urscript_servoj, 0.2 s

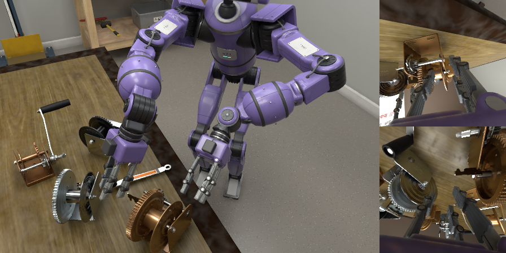R joints 132 33 -100 33 -93 72 -116, 905 -133 180, 42 -27 -87, 55 84 0, 40. L joints 120 66 -96 102 -153 44 -92, 805 84 131, 83 -19 -53, 23 97 0, 44. Torso joints 293. Camera 1415 275 907, -73 -25 -64, -32 95 1
servoj([2.3110, 0.5841, -1.7529, 0.5751, -1.6194, 1.2514, -2.0224]) # right
rq_move(176) # right
servoj([2.0994, 1.1560, -1.6823, 1.7857, -2.6661, 0.7754, -1.6028]) # left
rq_move(168) # left
set_torso([0.293])

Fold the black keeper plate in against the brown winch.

servoj([2.3123, 0.5885, -1.7552, 0.5850, -1.6228, 1.2492, -2.0149]) # right
